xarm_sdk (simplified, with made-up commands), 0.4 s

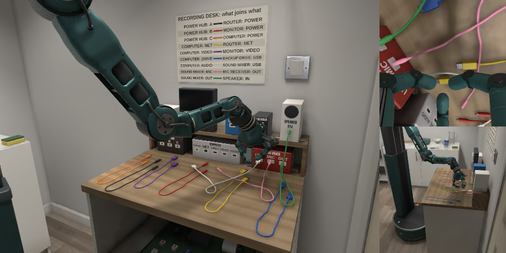R 640 -83 68, 23 9 -97, -80 59 -13, 21, tips 0 -20 135, 16 9 135, -17 10 135. Base. Camera -96 -536 430, 66 70 -26, 72 -69 -2
arm.set_servo_cartesian([639.8, -82.8, 68.2, -172.2, 12.0, -124.8])
arm.set_gripper_position(124)
arm.move_thumb(0.0, -19.8, 135.3)
arm.move_index(15.9, 9.2, 135.3)
arm.move_middle(-16.5, 9.5, 134.9)
base.move(0.0, 0.0, 0.0)

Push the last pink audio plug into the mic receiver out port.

arm.set_servo_cartesian([617.3, -26.2, 69.1, -174.9, 6.2, -111.6])
arm.set_gripper_position(95)
arm.move_thumb(0.0, -17.3, 135.0)
arm.move_index(11.9, 6.9, 134.3)
arm.move_middle(-13.5, 7.7, 134.0)
